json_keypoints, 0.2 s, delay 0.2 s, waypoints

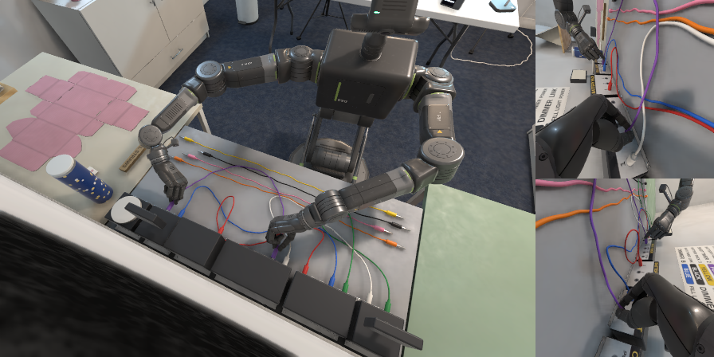R 652 -512 37, 66 -7 -75, 10 99 0, 0, tips 17 38 125, 17 54 126, 6 44 72, -10 40 64, -21 39 57. L 695 -127 37, 66 -7 -75, 11 99 0, 0, tips 17 -36 125, 16 -54 126, 6 -44 73, -10 -40 65, -21 -39 59. Base. Camera 871 -74 789, -46 -18 -87, -31 95 -3
{"right": {"points": [572.8, -503.7, 126.3, 651.1, -521.9, 36.7, 653.2, -502.0, 36.7], "thumb": [16.7, 37.7, 125.0], "index": [17.2, 54.0, 126.4], "middle": [6.1, 44.0, 71.9], "ring": [-10.0, 40.3, 63.9], "little": [-21.3, 39.0, 57.3]}, "left": {"points": [616.4, -117.9, 127.0, 696.5, -116.8, 37.1, 694.2, -136.7, 37.1], "thumb": [16.7, -35.9, 124.6], "index": [16.3, -53.6, 125.6], "middle": [6.3, -43.7, 73.5], "ring": [-9.5, -40.4, 65.2], "little": [-21.2, -39.1, 58.9]}, "base": [0.0, 0.0, 0.000]}

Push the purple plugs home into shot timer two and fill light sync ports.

{"right": {"points": [593.8, -505.8, 125.4, 672.5, -524.4, 36.3, 674.7, -504.5, 36.3], "thumb": [16.6, 53.1, 119.5], "index": [19.5, 34.9, 119.3], "middle": [6.1, 44.0, 67.1], "ring": [-10.0, 40.3, 59.2], "little": [-20.8, 39.6, 53.6]}, "left": {"points": [636.3, -118.6, 126.6, 716.8, -117.1, 37.0, 714.6, -137.3, 37.0], "thumb": [16.5, -51.4, 119.0], "index": [18.8, -38.2, 119.4], "middle": [6.3, -43.7, 68.3], "ring": [-9.5, -40.2, 61.0], "little": [-20.4, -39.6, 54.9]}, "base": [-0.2, 0.0, 0.000]}
